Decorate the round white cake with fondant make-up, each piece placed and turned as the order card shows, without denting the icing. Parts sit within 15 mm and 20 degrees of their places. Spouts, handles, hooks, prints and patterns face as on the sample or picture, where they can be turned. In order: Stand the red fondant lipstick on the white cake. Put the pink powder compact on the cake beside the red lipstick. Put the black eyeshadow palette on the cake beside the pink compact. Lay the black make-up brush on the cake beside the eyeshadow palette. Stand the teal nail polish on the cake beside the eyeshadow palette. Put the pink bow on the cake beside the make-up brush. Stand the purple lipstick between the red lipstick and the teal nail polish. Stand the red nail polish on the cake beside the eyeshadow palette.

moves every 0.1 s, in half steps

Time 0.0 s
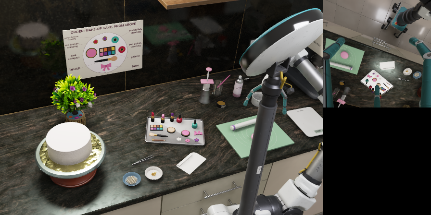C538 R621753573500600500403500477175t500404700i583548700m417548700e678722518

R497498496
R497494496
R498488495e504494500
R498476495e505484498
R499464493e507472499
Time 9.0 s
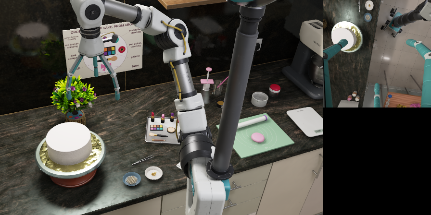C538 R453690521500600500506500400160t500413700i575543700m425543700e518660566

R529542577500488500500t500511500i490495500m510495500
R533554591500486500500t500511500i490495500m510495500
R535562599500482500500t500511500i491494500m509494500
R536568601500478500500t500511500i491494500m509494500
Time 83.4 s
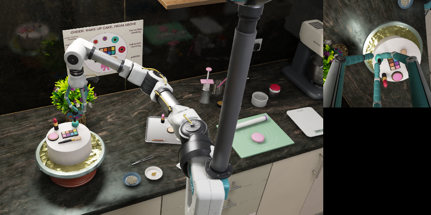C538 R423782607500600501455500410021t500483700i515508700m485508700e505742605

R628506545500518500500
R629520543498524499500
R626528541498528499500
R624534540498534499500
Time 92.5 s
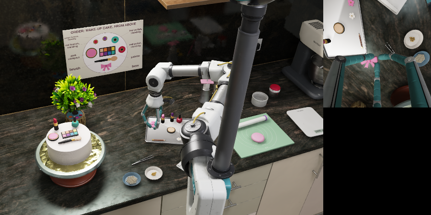C538 R504817622500600501442501418015t500485699i509505698m487508699e589722601

R420454450500452500500
R418454449499454502500
R418454449499454502500e432518529
R421456448500452500500e430520528
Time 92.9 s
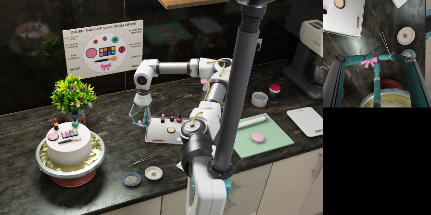C538 R490810613500600500468500405015t500485699i509505698m487508699e579723606

R420456450500452500500e426526528
R420458450500452500500
R418458449500454500500
R419460447500454500500m502495499
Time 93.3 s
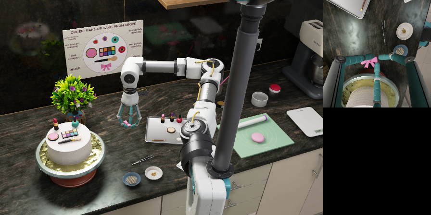C538 R478803606500600500493500400015t500485699i509505698m487508699e565727610

R419460447500452500500
R419462447500452500500
R419462447500452500500
R419464447500454500500
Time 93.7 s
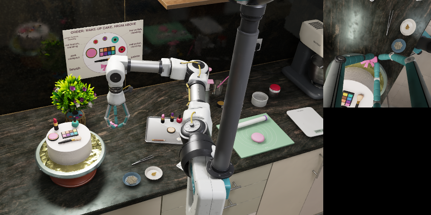C538 R461796596500600500526500403015t500485699i509505698m486507699e548732613

R418466449499454502500
R418470446501452503500
R418474446501452503500
R418478446502452501500
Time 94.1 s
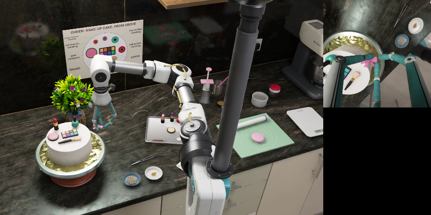C538 R446791587499600500553500415015t500485699i509505698m486507699e529738612

R418484446500454500500
R419492447500452500500
R425498450502452501500
R435508456502452501500
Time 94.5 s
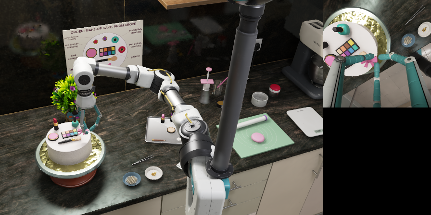C538 R431789579500600500575500434015t500485699i509505698m486507699e511742608

R446514461501454503500e448510479
R457520470499454502500e461502483
R469520477499454502500e473502487
R481516485499458502500
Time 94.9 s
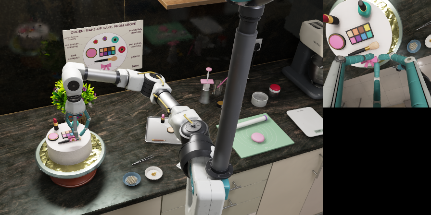C538 R422793573500600500591500458015t500485699i509505698m486507699e503743604

R490512490501464503500
R497506494502478501500
hold
hold
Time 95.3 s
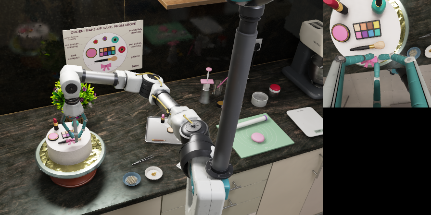C538 R420795572500600500596500474015t500485699i509505698m486507699e501744603

Rm504496498
hold
hold
hold
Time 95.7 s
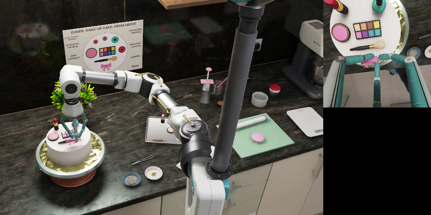C538 R420795572500600500596500473014t500485699i509505698m487507699e501744603

R504498497
R506498497
hold
R506496497
hold
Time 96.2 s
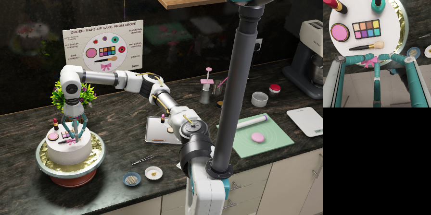C538 R421795572500600500596500473014t500485699i509505698m487507699e502744603

hold
R499504497500496500500
R497514496500492500500
R496524495500492500500
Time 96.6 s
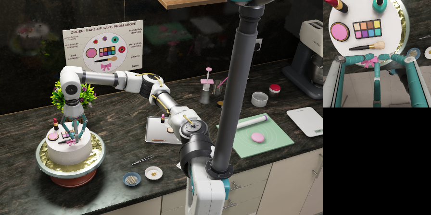C538 R420797572500600500597500476014t500485699i509505698m487507699e501744603

R498526495
R502524496
R504518497
Rm502496499
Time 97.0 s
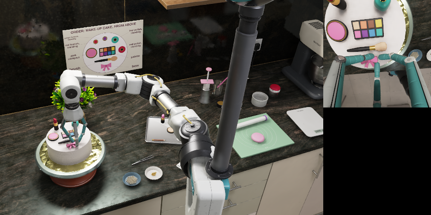C538 R420801572500600500597500477014t500485699i509505698m487507699e502746603

R502502496
hold
R502498496
hold
Rt500503499m502497499
